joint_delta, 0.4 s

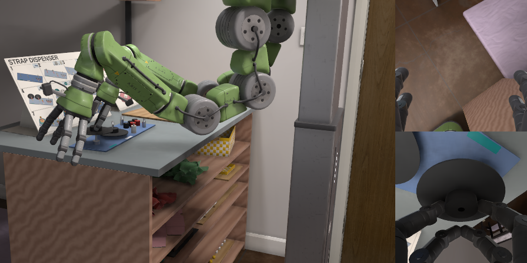R joints -28 22 27 72 145 113 49, 617 103 79, 39 26 -88, -54 84 1, 35, tips 18 -25 146, 18 26 146, -18 5 146, -18 -7 146. L joints 45 -13 70 73 131 134 -128, 425 542 132, 30 29 -91, 82 -57 8, 126, tips 18 74 147, 18 -74 147, -18 -74 147, -18 74 147. Torso joints 669. Base. Camera -258 1430 449, 34 -91 -24, -93 -36 3

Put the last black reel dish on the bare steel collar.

R501497490499510482508485t500507498i500490498m500491496r500509496 B500500500
